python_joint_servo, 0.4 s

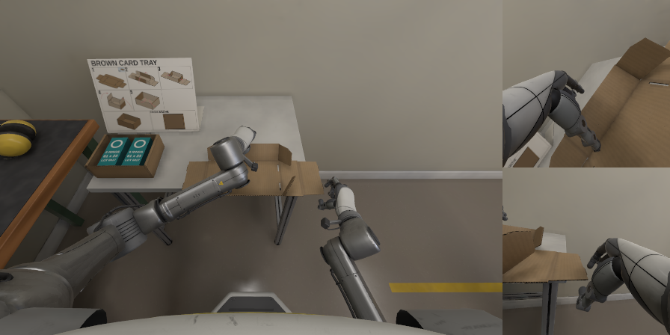R joints -18 15 -18 115 -28 -29 68, 511 -259 4, 57 28 -77, 80 -41 44, 27, tips 15 21 122, 17 81 123, 6 47 80, -11 43 71. L joints 33 21 -53 99 -7 -62 44, 677 18 68, 39 4 -92, -85 40 -34, 73, tips 9 10 133, 17 -112 134, 6 -47 80, -11 -43 71. Torso joints 756. Base. Head 0 52. Camera 129 -1 647, 61 0 -79, 0 -100 0
right.servo_j([-0.321, 0.259, -0.308, 2.004, -0.483, -0.515, 1.193])
right.gripper.move(0.027)
right.move_thumb(0.015, 0.021, 0.122)
right.move_index(0.017, 0.081, 0.123)
right.move_middle(0.006, 0.047, 0.080)
right.move_ring(-0.011, 0.043, 0.071)
left.servo_j([0.575, 0.358, -0.923, 1.723, -0.130, -1.089, 0.775])
left.gripper.move(0.073)
left.move_thumb(0.009, 0.010, 0.133)
left.move_index(0.017, -0.112, 0.134)
left.move_middle(0.006, -0.047, 0.080)
left.move_ring(-0.011, -0.043, 0.071)
torso.move(0.756)
base.move(0.000, 0.000, 0.000)
head.move(0.002, 0.908)

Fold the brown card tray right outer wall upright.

right.servo_j([-0.321, 0.250, -0.296, 1.988, -0.485, -0.514, 1.196])
right.gripper.move(0.028)
right.move_thumb(0.014, 0.021, 0.122)
left.servo_j([0.531, 0.332, -0.936, 1.622, -0.202, -0.988, 0.804])
